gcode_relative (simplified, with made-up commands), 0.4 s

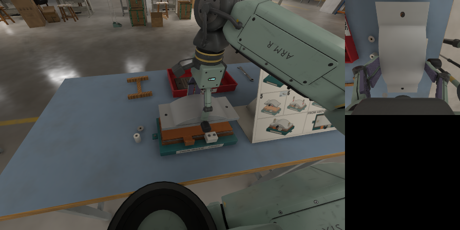R 521 -148 995, 0 0 -100, -100 1 0, 100. Base. Head -10 48. Camera 234 -14 1285, 66 -12 -74, -17 -98 0

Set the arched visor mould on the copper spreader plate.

G91 G1 X-0.3 Y0.1 Z-7.7 A0.0 B0.0 C0.0 S87.9
